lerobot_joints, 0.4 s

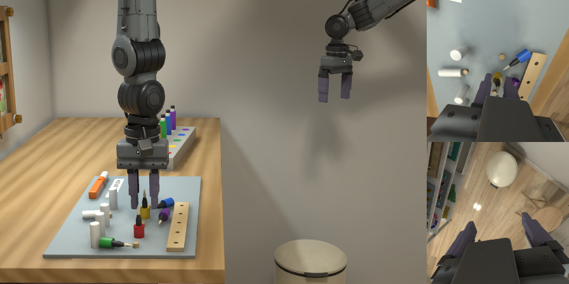R joints -58 12 -4 122 -8 -63 29, 80 -250 140, 0 0 -100, -17 -99 0, 94. L joints 8 73 -101 76 3 -3 43, 36 576 42, 0 0 -100, -77 -64 0, 27. Torso joints 697. Base. Camera -761 1309 437, 63 -74 -25, -76 -65 0
{"right_j1.pos": -57.6, "right_j2.pos": 12.1, "right_j3.pos": -3.5, "right_j4.pos": 122.2, "right_j5.pos": -8.1, "right_j6.pos": -63.5, "right_j7.pos": 29.2, "right_grip.pos": 100, "left_j1.pos": 7.6, "left_j2.pos": 73.3, "left_j3.pos": -101.0, "left_j4.pos": 76.3, "left_j5.pos": 2.8, "left_j6.pos": -2.8, "left_j7.pos": 42.9, "left_grip.pos": 29, "t1.pos": 696.6, "forward.pos": 0.0, "left.pos": 0.0, "turn_left.pos": 0.0}

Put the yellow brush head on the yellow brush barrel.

{"right_j1.pos": -57.6, "right_j2.pos": 12.1, "right_j3.pos": -3.5, "right_j4.pos": 122.2, "right_j5.pos": -8.1, "right_j6.pos": -63.5, "right_j7.pos": 29.2, "right_grip.pos": 100, "left_j1.pos": 6.8, "left_j2.pos": 70.0, "left_j3.pos": -100.6, "left_j4.pos": 72.0, "left_j5.pos": 2.9, "left_j6.pos": -1.9, "left_j7.pos": 43.5, "left_grip.pos": 29, "t1.pos": 696.7, "forward.pos": 0.0, "left.pos": 0.0, "turn_left.pos": 0.0}
